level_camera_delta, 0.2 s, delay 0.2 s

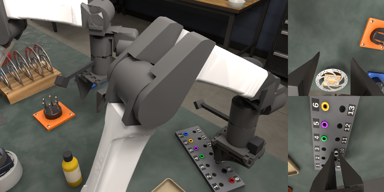R 196 490 400, 7 100 -6, 77 -2 64, 13. L -152 418 533, -7 100 -1, -71 -5 70, 75. Camera 525, 0 60 80, 100 0 0

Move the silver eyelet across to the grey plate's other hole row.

R500508501499500503490 L500500500
